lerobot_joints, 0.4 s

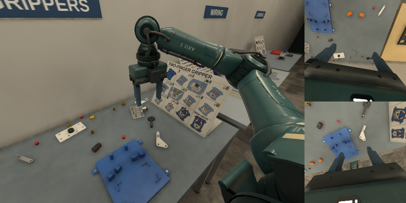R joints 100 49 -76 104 -77 109 57, 429 -223 264, -1 0 -100, 2 -100 0, 70. L joints 126 44 -87 94 -61 115 -123, 403 217 389, 0 0 -100, 0 100 0, 110. Torso joints 350. Base. Head -31 34. Camera 106 -45 497, 72 -42 -55, -51 -86 0
{"right_j1.pos": 100.4, "right_j2.pos": 49.2, "right_j3.pos": -76.1, "right_j4.pos": 103.8, "right_j5.pos": -77.2, "right_j6.pos": 109.4, "right_j7.pos": 56.7, "right_grip.pos": 63, "left_j1.pos": 125.6, "left_j2.pos": 44.4, "left_j3.pos": -87.1, "left_j4.pos": 94.0, "left_j5.pos": -60.6, "left_j6.pos": 114.6, "left_j7.pos": -123.2, "left_grip.pos": 100, "t1.pos": 350.2, "forward.pos": 0.0, "left.pos": 0.0, "turn_left.pos": 0.0, "pan.pos": -30.6, "tilt.pos": 33.7}

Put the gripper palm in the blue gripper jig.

{"right_j1.pos": 100.4, "right_j2.pos": 49.2, "right_j3.pos": -76.1, "right_j4.pos": 103.7, "right_j5.pos": -77.2, "right_j6.pos": 109.3, "right_j7.pos": 56.7, "right_grip.pos": 63, "left_j1.pos": 125.6, "left_j2.pos": 44.4, "left_j3.pos": -87.2, "left_j4.pos": 93.9, "left_j5.pos": -60.7, "left_j6.pos": 114.6, "left_j7.pos": -123.2, "left_grip.pos": 100, "t1.pos": 350.2, "forward.pos": 14.8, "left.pos": -67.5, "turn_left.pos": 3.1, "pan.pos": -30.6, "tilt.pos": 33.7}
